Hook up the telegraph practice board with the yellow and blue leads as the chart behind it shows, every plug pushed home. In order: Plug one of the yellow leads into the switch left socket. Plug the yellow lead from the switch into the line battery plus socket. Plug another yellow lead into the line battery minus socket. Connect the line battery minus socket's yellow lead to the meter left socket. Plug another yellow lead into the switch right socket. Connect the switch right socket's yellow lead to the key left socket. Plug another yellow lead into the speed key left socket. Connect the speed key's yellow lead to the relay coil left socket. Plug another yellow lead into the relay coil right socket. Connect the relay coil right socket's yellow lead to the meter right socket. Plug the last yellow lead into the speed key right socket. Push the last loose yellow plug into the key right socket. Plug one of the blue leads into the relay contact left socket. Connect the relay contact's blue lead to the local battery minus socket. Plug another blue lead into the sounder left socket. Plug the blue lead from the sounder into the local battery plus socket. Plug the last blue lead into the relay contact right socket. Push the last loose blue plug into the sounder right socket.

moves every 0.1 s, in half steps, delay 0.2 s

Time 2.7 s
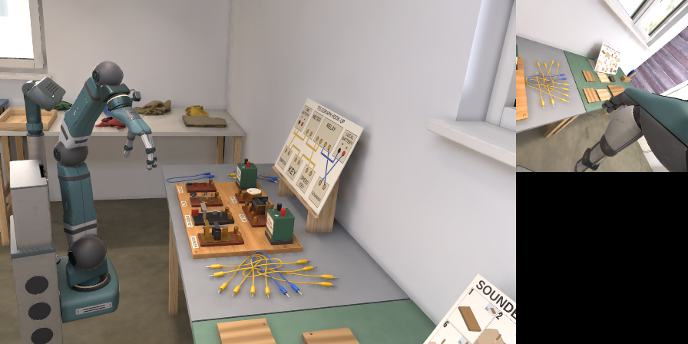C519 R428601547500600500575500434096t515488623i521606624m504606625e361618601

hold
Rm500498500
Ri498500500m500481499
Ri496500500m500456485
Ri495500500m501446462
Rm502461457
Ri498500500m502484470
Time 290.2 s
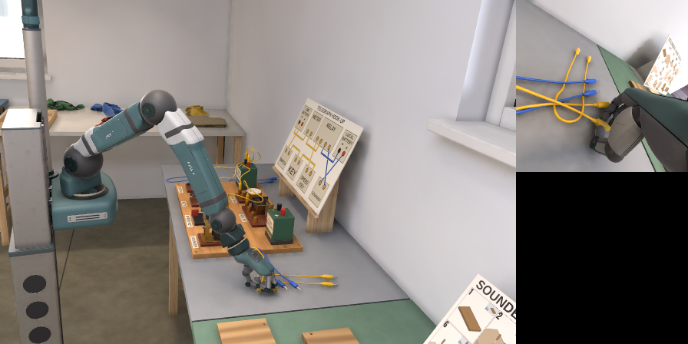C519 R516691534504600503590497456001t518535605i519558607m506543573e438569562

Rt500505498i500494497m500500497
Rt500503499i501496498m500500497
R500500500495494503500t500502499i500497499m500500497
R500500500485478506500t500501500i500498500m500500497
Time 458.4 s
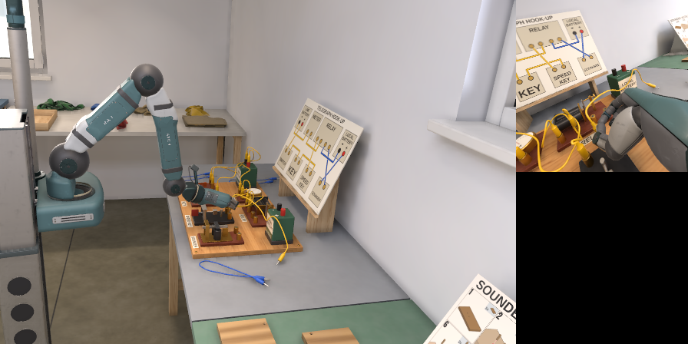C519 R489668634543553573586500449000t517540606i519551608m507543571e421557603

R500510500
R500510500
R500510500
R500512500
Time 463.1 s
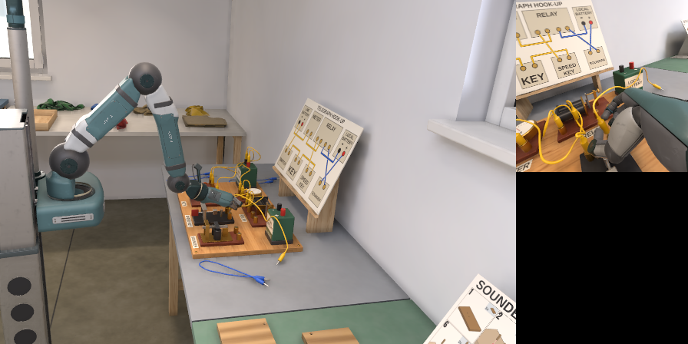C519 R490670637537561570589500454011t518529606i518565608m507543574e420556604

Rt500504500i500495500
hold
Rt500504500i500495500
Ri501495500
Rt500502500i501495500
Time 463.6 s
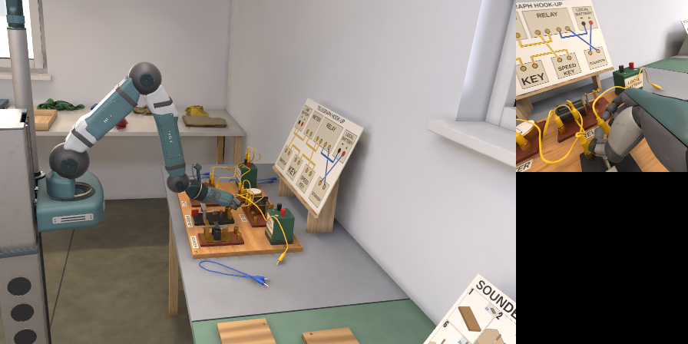C519 R490670637537561570589500454006t518531606i518561608m507543574e420556603

Rt500502500i501495500
Rt500501499i500497498
Rt501507495i501493494m500500497
Rt502513492i503488491
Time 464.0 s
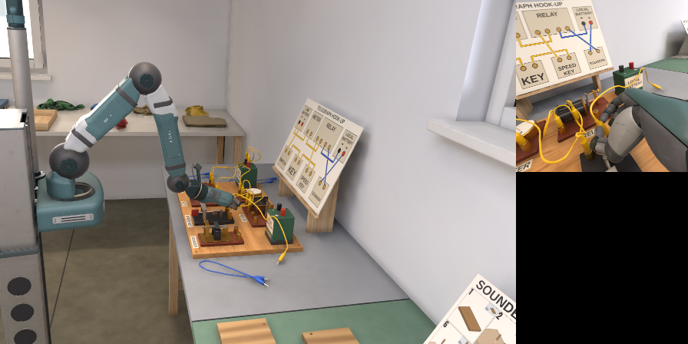C519 R490670637537561570589500454002t517533607i519557609m507543574e420556603

Rt502514492i503486491m500500497
Rt502514493i503484491m500500497
Rm500500497
Ri503484490m500500497
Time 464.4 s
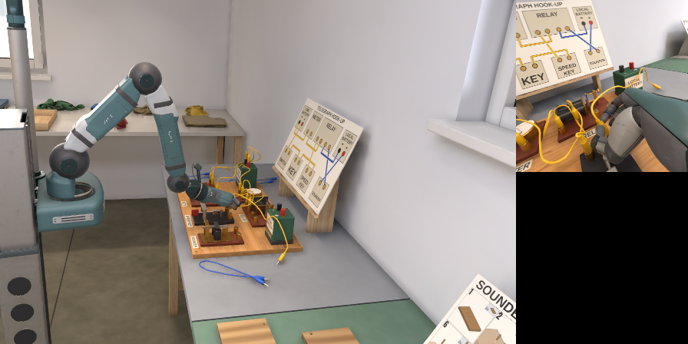C519 R490670637537561570589500454001t517535605i518557608m507543571e420556604

Rm500500497
hold
Rm500500497
hold
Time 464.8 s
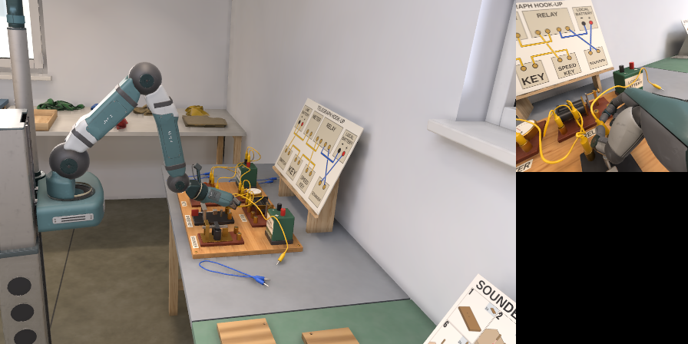C519 R490670637537561570589500454000t517535605i519556609m507543568e420556604

R499500498501502502500
R500500496508506502500i503485489m500501498
R500500491516510500500
R498502492517510498500
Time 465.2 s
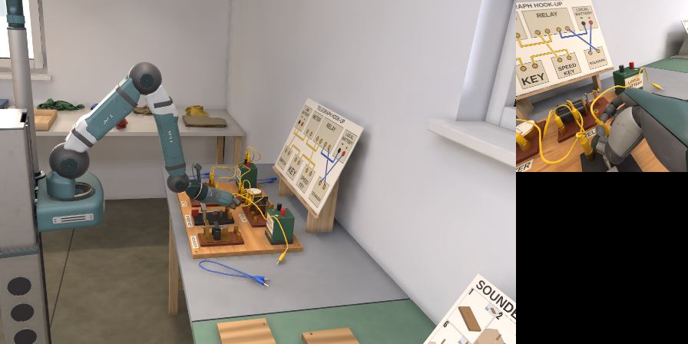C519 R490670637537561570589500454000t517535605i519556609m507543565e420556604

R496502493517508493500
R496504493516506491500
R496504493513506491500
R497506495509504495500
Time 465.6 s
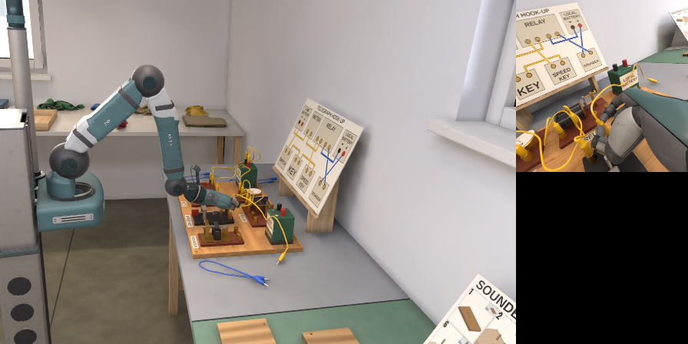C519 R490669636543551575585504448000t517535605i519556609m507544563e422558604

R499506498504502498500
hold
hold
hold
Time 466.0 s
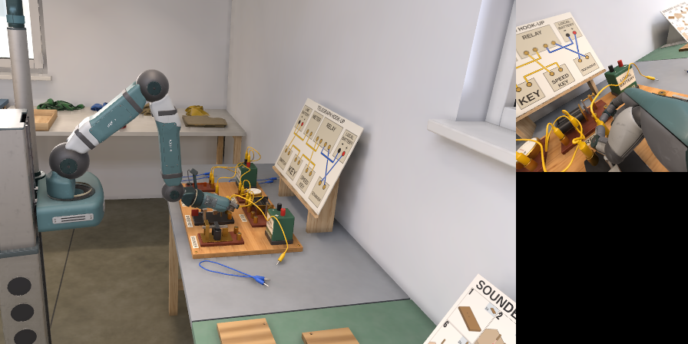C519 R490669635547544577584504446001t517535606i519556609m507544563e425561605

hold
hold
R497504499502500499500
R496506497505502497500
R498506496507502496500
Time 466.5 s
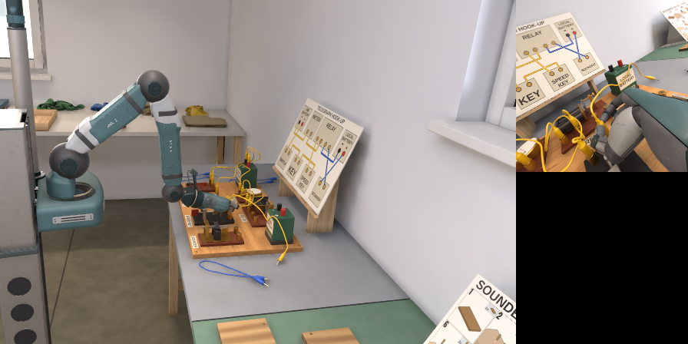C519 R490670635547544577584504446000t518535605i519556609m507544563e426562605

R498506496507502496500
R496506497505502497500
Rt502513494i503485488m500501499
hold
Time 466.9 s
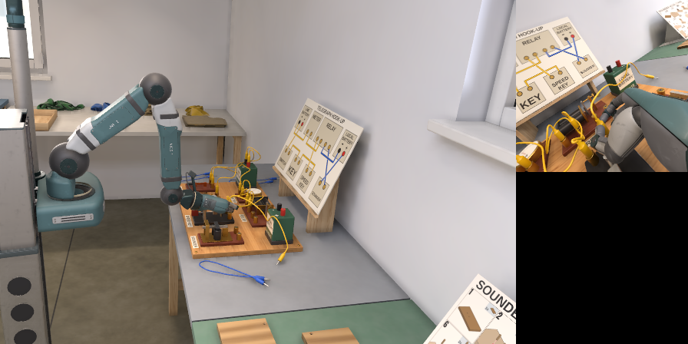C519 R489670635549539578584504445000t518535605i519556609m507544563e428564605

hold
hold
hold
hold
R499504498t503515493i504483487
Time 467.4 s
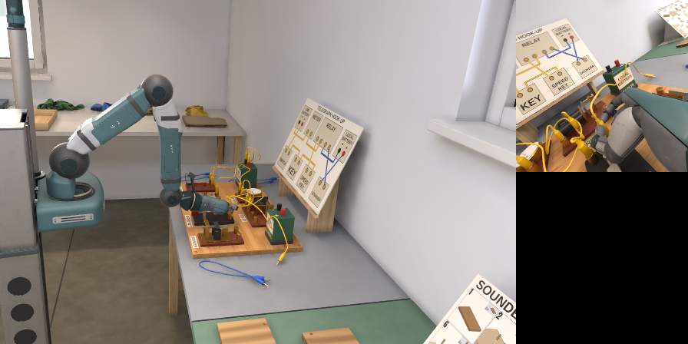C519 R489670635550537578583504445001t518535605i519556609m507545562e428565606

Rt503516492i504482486
R500508500
R497510499
R497512499
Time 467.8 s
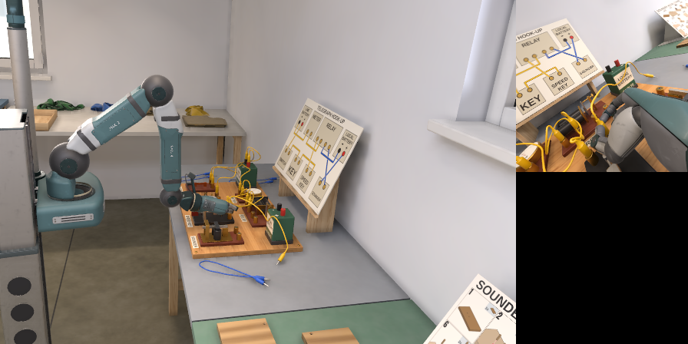C519 R489671635550537578583504445001t518535605i518556609m507545562e428565606

R497512499i505482485
hold
hold
hold
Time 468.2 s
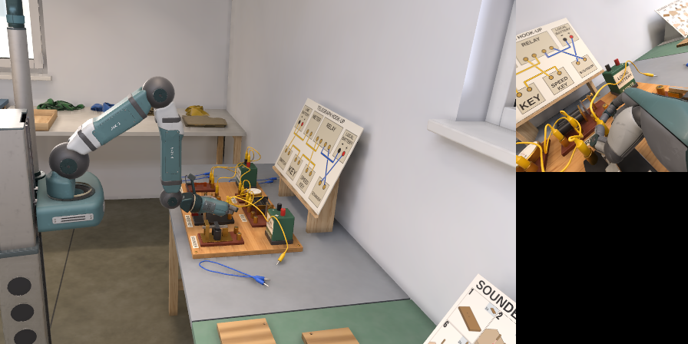C519 R490672635550537578583504445001t519535605i518556609m507545562e429566606

hold
R497510499t502519491i505479483
R496514500t502521489i506478481
R496518500t502521488i506477480
R496522500t502522486i505478482
R495524498
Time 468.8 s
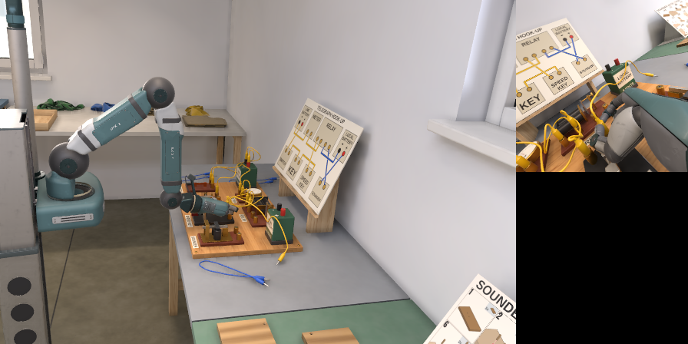C519 R489672635550537578583504445000t519535605i519556609m507545562e430567606

R496524500
R496518500
R496518500
hold
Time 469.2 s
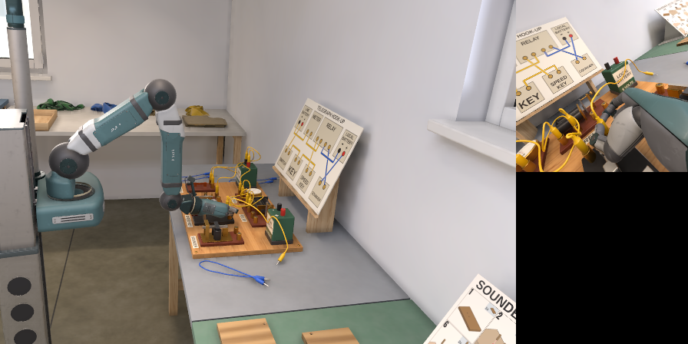C519 R489673635550537578583503445000t520536605i519557609m507545562e431568606

hold
R497512499
R497506499
R497502499
R497498499
R497496499
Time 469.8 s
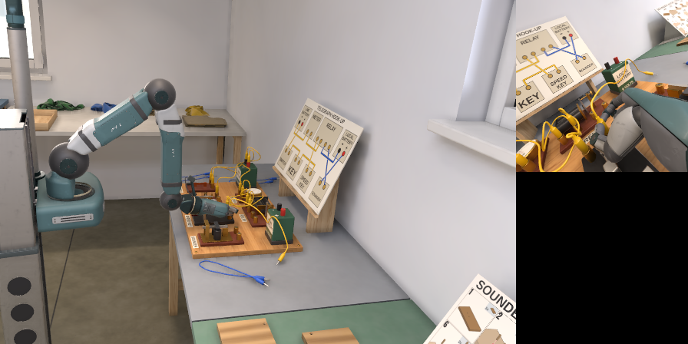C519 R489673635550537578583504445000t520537605i519557609m507545562e430568606

hold
hold
hold
hold
hold
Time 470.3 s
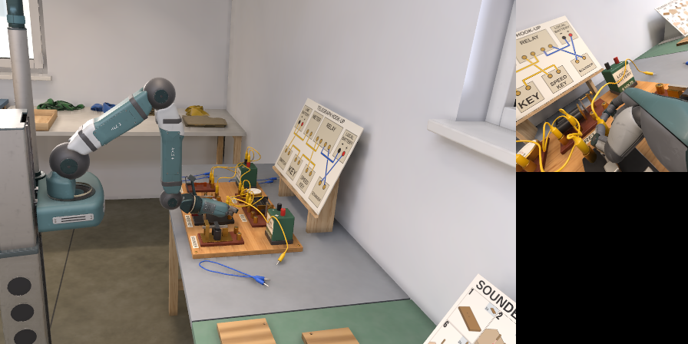C519 R489673635550537578583505445000t518537605i519557609m507545562e430567606

hold
Rt502518489i504480485
Rt501508496i502490495
Rt500499500i500501500
R500500500t500497501i499502500
Rt500495501i499503499
Rt500491502i499508499m500499504
Rt499493501i499508499m500499506
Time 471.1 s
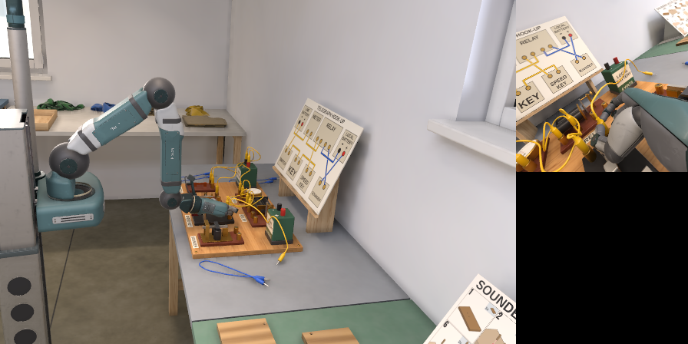C519 R489673635550537578583505445002t518535605i519560609m507545562e430567606

Rt499497500i499504499m500500506
Rm500500506
Ri500498500m500500505
R500498500m500499504
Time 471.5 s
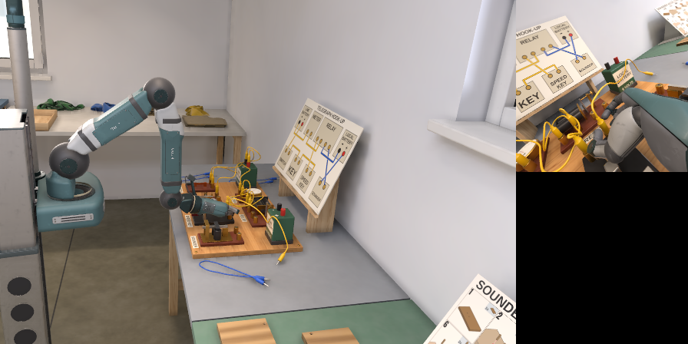C519 R489673635550538578583504445013t518528607i517567608m507544568e430567606

R492488490500502500500i500499500m500499503
R485476476500504500500
R482456467498506501500
R482442459495506503500
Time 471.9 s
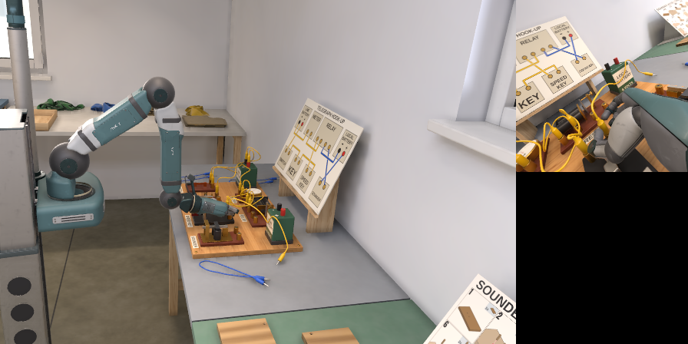C519 R489672634550538578583504445012t517528606i517566608m507543573e429566606

R489456442484508504500
R499484423471508509500
R515502414464506513500
R523508412463506516500
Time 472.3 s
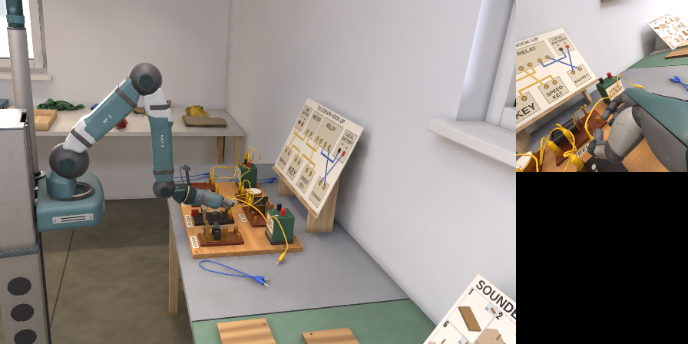C519 R485662624553543573580503440011t517528606i517565608m507543574e420555599

R534510413464504517500
R543512413467502518500
R553512414469502519500
R561514416472500520500
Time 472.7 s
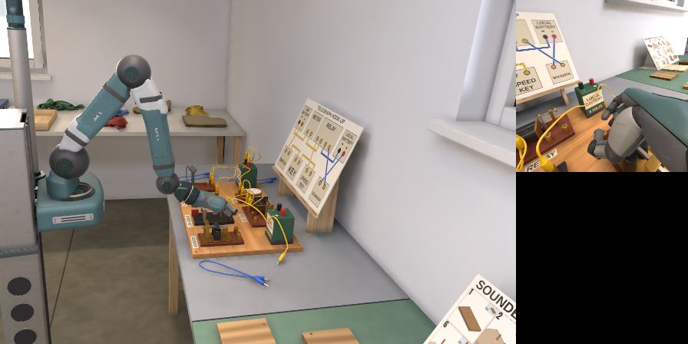C519 R490664606549566556578495438011t517528606i517565608m507543574e414549590

R570514419474496519500
R573514421477494520500
R578514426477494520500
R582514428480492518500
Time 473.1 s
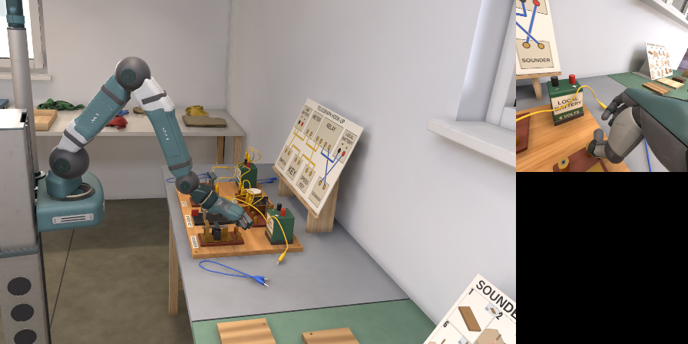C519 R503668588538583541580493440011t517528606i517565608m507543574e417551583

R576514438484492516500
R565512448487492514500
R550510462491494509500
R534506475495498503500
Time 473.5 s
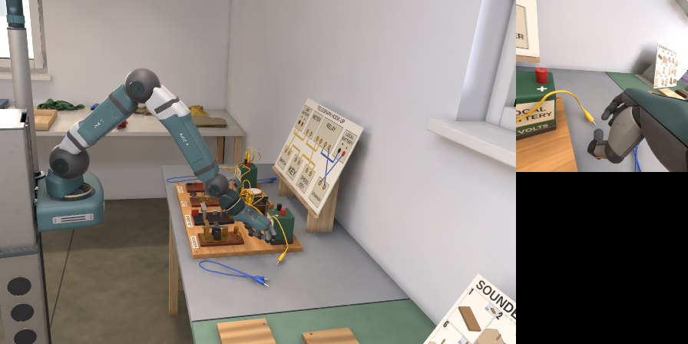C519 R520672573523593530584496446011t517528606i517565608m507543574e425558578

R520504482
R512502489
R506502494
hold
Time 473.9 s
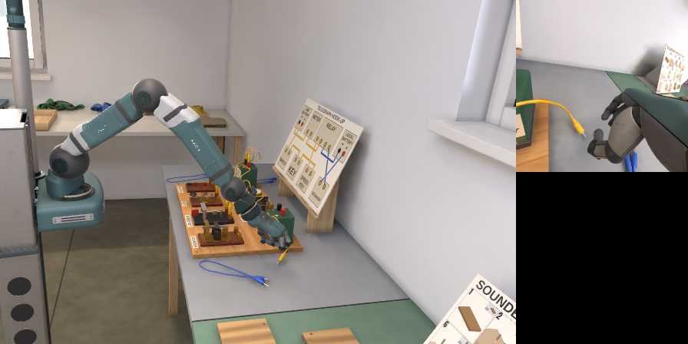C519 R528673567518595526586498448011t517528606i517565608m507543574e430564575

R502500499
hold
hold
R506510511500498500500
R511520521500496500500
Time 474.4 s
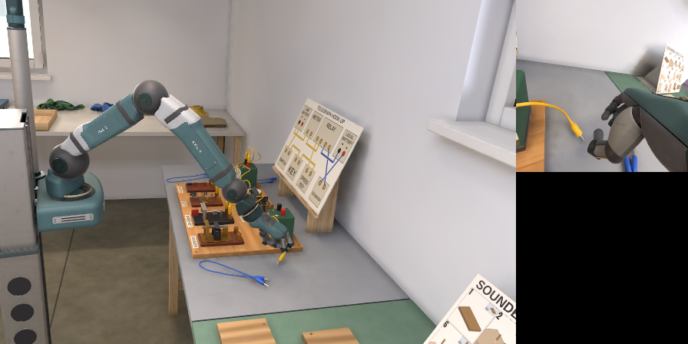C519 R529674566518595526585497448011t517528606i517565608m507543574e430564575

R515528528500496500500
R517532532500494500500
R515538528
R513540520500496500500
